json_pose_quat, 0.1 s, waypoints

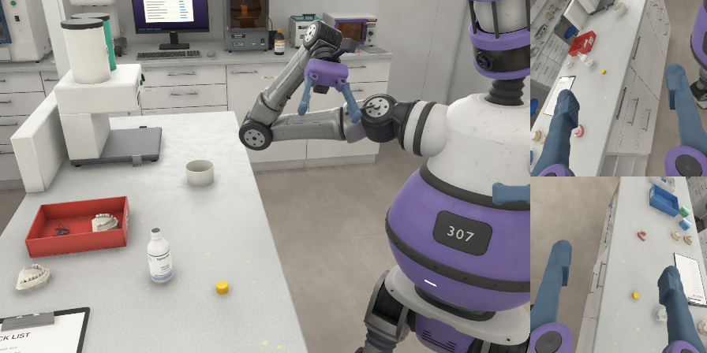R 300 -278 387, 69 50 -53, 67 -72 19, 100. L 400 90 365, -18 -90 -40, -89 32 -32, 100. Camera 1070 109 687, -72 -51 -47, -58 81 0
{"right": {"position": [0.300, -0.278, 0.387], "rotation": [0.096, -0.796, -0.362, -0.476], "gripper": 0.100}, "left": {"position": [0.400, 0.090, 0.365], "rotation": [0.355, 0.409, -0.730, 0.417], "gripper": 0.100}}

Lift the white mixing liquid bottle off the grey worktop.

{"right": {"position": [0.316, -0.298, 0.368], "rotation": [0.077, -0.821, -0.314, -0.471]}}
